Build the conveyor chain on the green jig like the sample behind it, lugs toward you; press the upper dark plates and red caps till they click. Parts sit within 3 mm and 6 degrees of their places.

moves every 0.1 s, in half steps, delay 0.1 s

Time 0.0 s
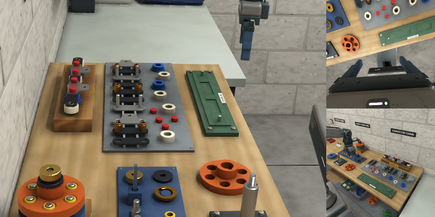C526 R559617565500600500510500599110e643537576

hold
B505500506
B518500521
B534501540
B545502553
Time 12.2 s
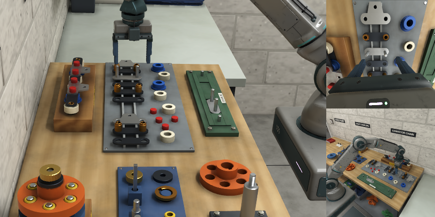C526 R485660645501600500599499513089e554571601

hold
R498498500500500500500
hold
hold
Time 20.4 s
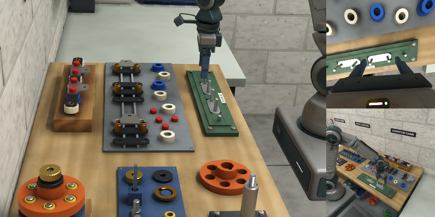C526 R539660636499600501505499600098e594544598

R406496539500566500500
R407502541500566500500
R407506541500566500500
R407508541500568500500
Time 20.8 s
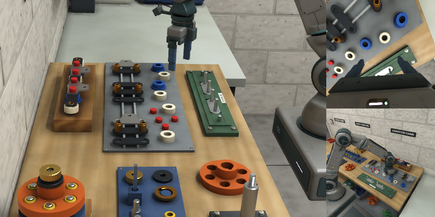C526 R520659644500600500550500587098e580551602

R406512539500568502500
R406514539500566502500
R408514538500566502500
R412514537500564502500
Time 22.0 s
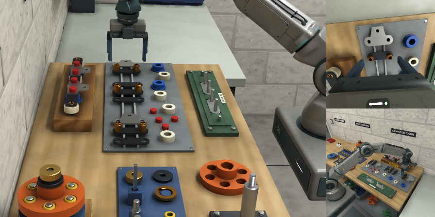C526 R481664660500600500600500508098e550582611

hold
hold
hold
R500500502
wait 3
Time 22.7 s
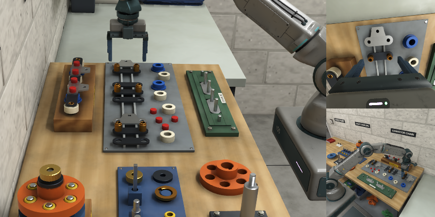C526 R481664661500600500600500508098e550582611

R500510500
R500524500
R498532500
R498532500
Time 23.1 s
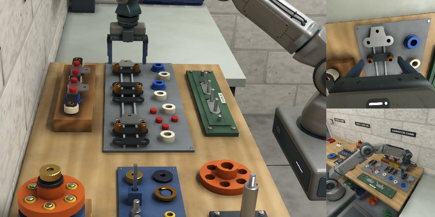C526 R481667661500600500600500508098e549583611

R500522500
R500512500
hold
hold
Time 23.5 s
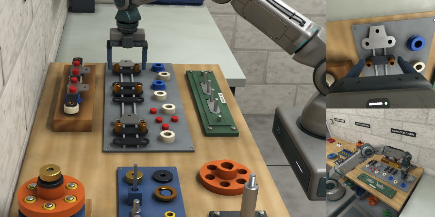C526 R481671661500600500600500508098e548585612

R500500500500500500460
R500500500500500500460
R500500500500500500460
R500500500500500500490
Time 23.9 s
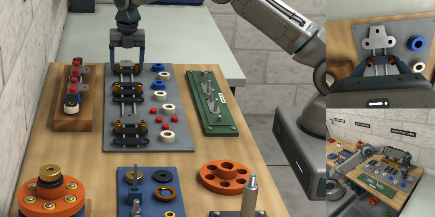C526 R481671661500600500600500508081e548585612

R500500500500500500490
R500500500500500500490
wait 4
R508482498500494500500
R521464495500484500500
R547458491500464500500
R569462488498446500500
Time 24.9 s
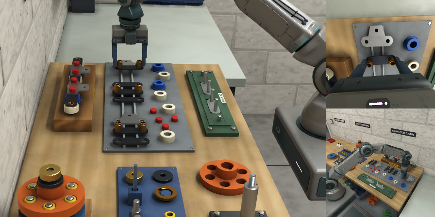C526 R484667660500600500599500517081e550582611

R585470484498436499500
R590474483500430498500
R592480480500428500500
R594484480500426500500
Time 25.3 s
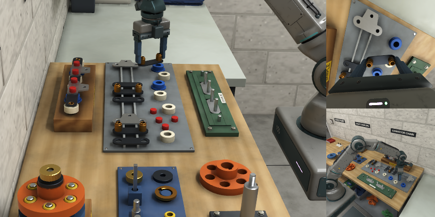C526 R502661657500600500579500562081e563566609

R594488482500426498500
R592490482500428498500
R590494483498428499500
R588496481498430499500
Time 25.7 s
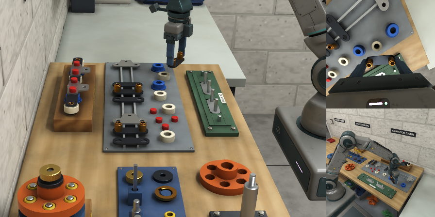C526 R523659653499600500535500594081e579554607

R574498484500442500500
R557498489500454500500
R535498492500472498500
R516500496500488498500
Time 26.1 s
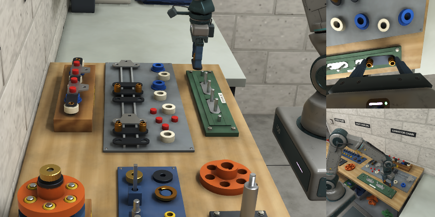C526 R537659650499600500495500600081e591547605

R504500499500496500500
hold
hold
R500498500
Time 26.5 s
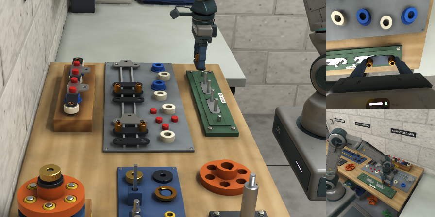C526 R538659650500600500492500600081e592547605

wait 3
R506500501
R515502501
R519504502
R518506500500498502500
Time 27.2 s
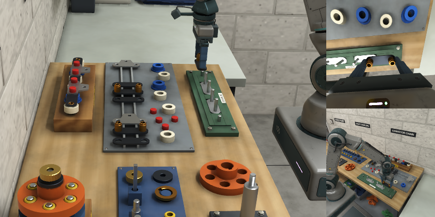C526 R540659650500600500492500600081e593547605

R512508499
R508506500
R502508501
R500512500
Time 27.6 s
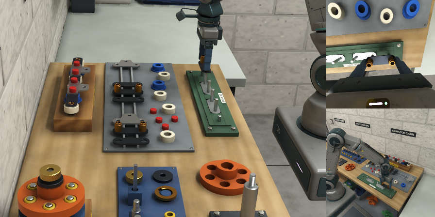C526 R543660650499600500491500600081e594546605

R500516498
R502520500e497506515
R500518500
R500516500
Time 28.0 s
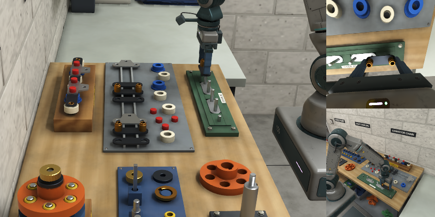C526 R543664650499600500491500600081e593547607

R500516500
R500514500
R500516500
R500516500
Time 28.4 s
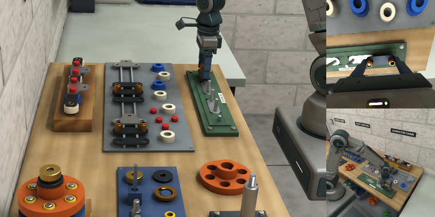C526 R543668650499600500491500600081e591548609

R500516500
R500512500
R501506498
hold
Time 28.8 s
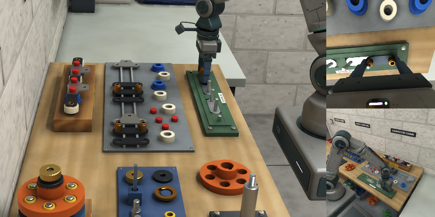C526 R543671650499600500491500600081e590550610

R500500500
hold
R500500500500500500510
R500500500500500500509
hold
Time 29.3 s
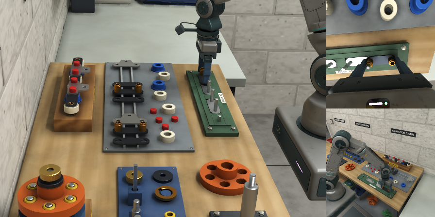C526 R543671650499600500491500600090e590550610

hold
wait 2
R500484500
R498466499
R493456496500506500500
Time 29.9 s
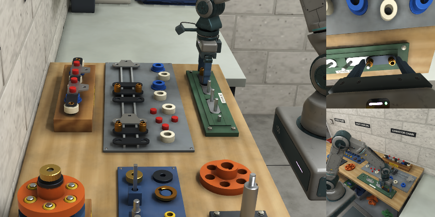C526 R543670650499600500491500600090e590549610

R479458491500516500508
R454466478500536500500
R430474465500554500500
R414484457500566500500
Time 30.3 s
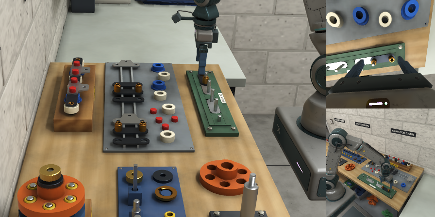C526 R538661648499600500505500600098e591547605

R407492454500570500500
R404500453500572500500
R404504453498574500500
R404508453498574500500
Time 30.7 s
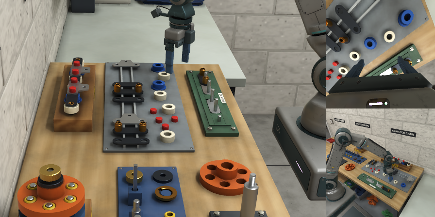C526 R519659638500600501553500585098e580550600

R405510455500574500500
R406514452500574500500
R411514453500570502500
R425512462500558502500
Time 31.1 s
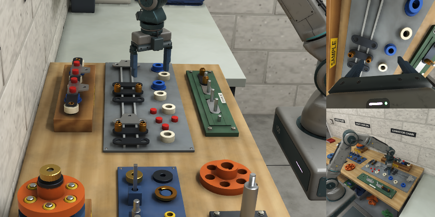C526 R498661627500600500590500544098e566558594

R442510473500546500500
R463506484500528500500
R484504492500514500500
R495500497
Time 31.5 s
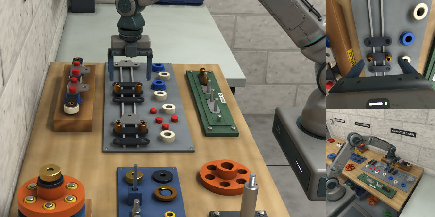C526 R485664620501600500599499511098e556565589

hold
hold
hold
hold
R500512500
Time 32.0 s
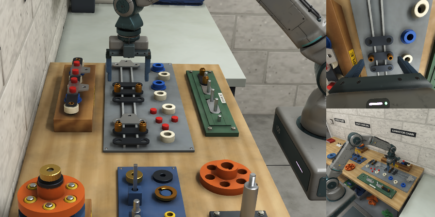C526 R484664620501600500600499508098e556565589

R500524500
R500532500
R500532500
R500524500
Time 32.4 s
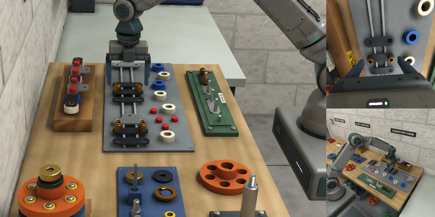C526 R484668620501600499600499508098e554567590

R500512500
R502504500
hold
hold
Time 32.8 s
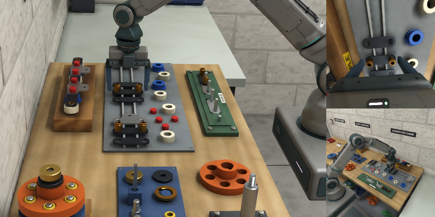C526 R484671620501600499600499508098e553568590

R500500500500500502460
R500500500500500502460
R500500500500500500460
R498500500500500500490
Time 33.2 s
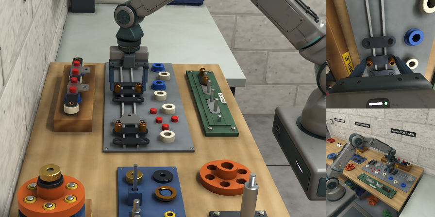C526 R485671620500600500600500508081e554568590

R498500500500500500490
R500500500500500500490
hold
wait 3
R508484500500494500500
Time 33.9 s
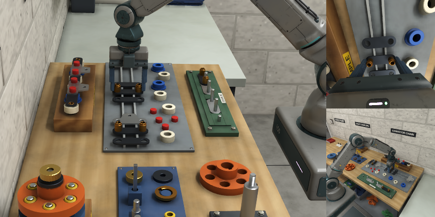C526 R484671620500600500600500508081e553568590

R520468499500484500500
R545464498500466500500
R569468496500448498500
R583472497500434498500
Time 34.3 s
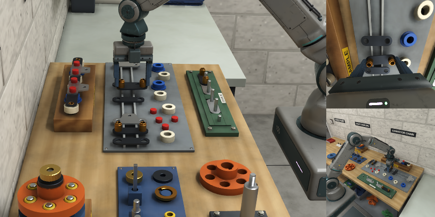C526 R489667620500600500598500522081e558563590

R590476497500428498500
R591480495500428500500
R593482494500428500500
R593486494500428498500
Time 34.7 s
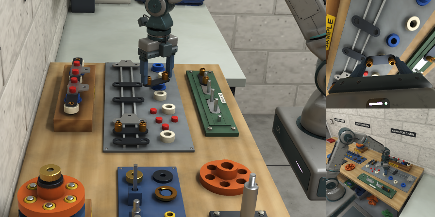C526 R508662619500600500574500567081e574552592

R592488497500428498500
R590492497500428498500
R587494496500430498500
R573494497500440498500
